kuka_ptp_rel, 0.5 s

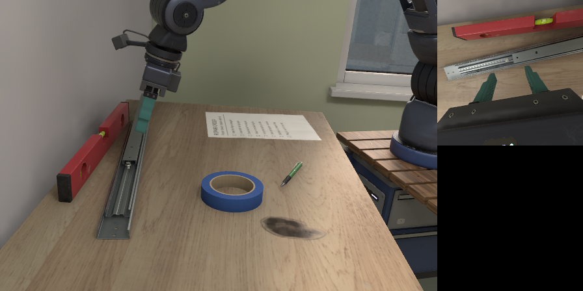R joints -10 30 -1 99 -8 35 24, 915 22 116, 27 -5 -96, -16 -99 0, 60. Camera 984 874 410, -24 -90 -37, -97 23 6

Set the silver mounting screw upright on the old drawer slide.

END
